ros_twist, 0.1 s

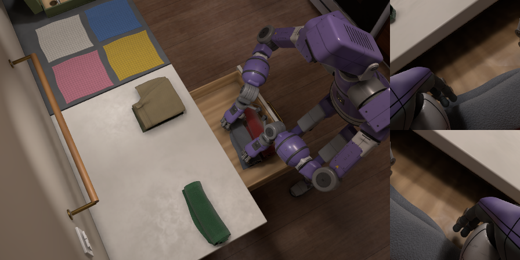R 393 -209 737, -22 4 -97, 97 0 -23, 74, tips 15 2 124, 21 91 125, 4 92 125, -12 92 122. L 394 -45 738, -22 -3 -98, -98 0 22, 74, tips 15 -2 124, 21 -91 125, 4 -91 125, -12 -91 122. Base. Camera 955 455 2415, -20 -39 -90, -89 46 0

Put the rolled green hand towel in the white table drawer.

right_twist: {linear: {x: 0.021, y: 0.001, z: 0.083}, angular: {x: -0.02, y: -0.15, z: 0.00}}
right_gripper: {position: 0.075}
right_thumb: {thumb_x: 0.000, thumb_y: 0.000, thumb_z: 0.000}
right_index: {index_x: 0.000, index_y: 0.000, index_z: 0.000}
right_middle: {middle_x: 0.000, middle_y: 0.000, middle_z: 0.000}
right_ring: {ring_x: 0.000, ring_y: 0.000, ring_z: 0.000}
left_twist: {linear: {x: 0.026, y: 0.000, z: 0.083}, angular: {x: 0.03, y: -0.13, z: 0.00}}
left_gripper: {position: 0.075}
left_thumb: {thumb_x: 0.000, thumb_y: 0.000, thumb_z: 0.000}
left_index: {index_x: 0.000, index_y: 0.000, index_z: 0.000}
left_middle: {middle_x: 0.000, middle_y: 0.000, middle_z: 0.000}
left_ring: {ring_x: 0.000, ring_y: 0.000, ring_z: 0.000}
cmd_vel: {linear: {x: 0.000, y: 0.000}, angular: {z: 0.00}}
